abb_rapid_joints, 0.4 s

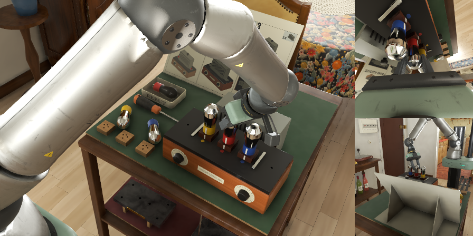R joints 43 41 18 97 28 47 -108, 567 -174 181, 26 45 -85, -86 52 1, 39. Torso joints 586. Camera -85 -407 794, 64 38 -67, 54 -84 3
MoveAbsJ [43.4,40.5,17.8,97.4,28.0,46.7,-108.2], vmax, fine, tool0;
g_MoveTo 38.7;
Set_torso [585.8];

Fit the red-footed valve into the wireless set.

MoveAbsJ [43.2,41.9,17.7,97.3,27.8,45.6,-108.6], vmax, fine, tool0;
g_MoveTo 28.9;
Set_torso [584.7];
